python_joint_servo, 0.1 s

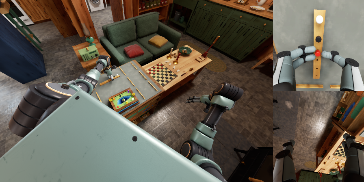R joints 22 -8 98 -8 -111 -91, 544 -195 176, 16 0 -99, 0 100 0, 126, tips 0 -75 146, 12 74 147, -12 74 147. L joints 27 37 45 33 -80 40, 484 578 27, 0 -1 -100, -41 -91 1, 14, tips 0 16 130, 12 -15 131, -12 -15 131. Torso joints 780. Base. Head 32 58. Camera 112 38 757, 45 28 -85, 53 -85 0
right.servo_j([0.385, -0.135, 1.714, -0.139, -1.940, -1.590])
right.gripper.move(0.126)
right.move_thumb(0.000, -0.075, 0.146)
right.move_index(0.012, 0.074, 0.147)
right.move_middle(-0.012, 0.074, 0.147)
left.servo_j([0.475, 0.645, 0.781, 0.579, -1.390, 0.701])
left.gripper.move(0.014)
left.move_thumb(0.000, 0.016, 0.130)
left.move_index(0.012, -0.015, 0.131)
left.move_middle(-0.012, -0.015, 0.131)
torso.move(0.780)
base.move(0.000, 0.000, 0.000)
head.move(0.560, 1.014)

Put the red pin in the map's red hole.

left.servo_j([0.475, 0.646, 0.783, 0.579, -1.390, 0.701])
left.gripper.move(0.007)
left.move_thumb(0.000, 0.010, 0.130)
left.move_index(0.012, -0.010, 0.131)
left.move_middle(-0.012, -0.010, 0.131)
